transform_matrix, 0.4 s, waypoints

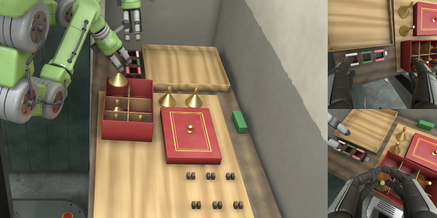R 332 204 950, 47 23 -85, 45 -89 0, 0, tips 19 -7 146, 18 6 146, -18 14 146, -18 -14 146. L 378 397 958, 14 -28 -95, -12 -96 27, 126, tips 18 74 147, 18 -74 147, -18 -74 147, -18 74 147. Base. Camera 262 -1077 1762, 14 78 -61, 99 -9 11
right matrix: 0.759 0.451 0.469 0.332 0.385 -0.893 0.235 0.204 0.525 0.002 -0.851 0.950; gripper: 0.000; thumb: 0.019 -0.007 0.146; index: 0.018 0.006 0.146; middle: -0.018 0.014 0.146; ring: -0.018 -0.014 0.146
left matrix: 0.982 -0.120 0.144 0.378 -0.075 -0.956 -0.285 0.397 0.172 0.269 -0.948 0.958; gripper: 0.126; thumb: 0.018 0.074 0.147; index: 0.018 -0.074 0.147; middle: -0.018 -0.074 0.147; ring: -0.018 0.074 0.147
base: 0.000 0.000 0.000

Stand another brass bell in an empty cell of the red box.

right matrix: 0.759 0.451 0.469 0.332 0.385 -0.893 0.234 0.204 0.524 0.003 -0.851 0.938; thumb: 0.019 -0.005 0.145; index: 0.018 0.004 0.145; middle: -0.018 0.010 0.145; ring: -0.018 -0.010 0.145
left matrix: 0.982 -0.120 0.144 0.378 -0.075 -0.956 -0.284 0.397 0.172 0.268 -0.948 0.958
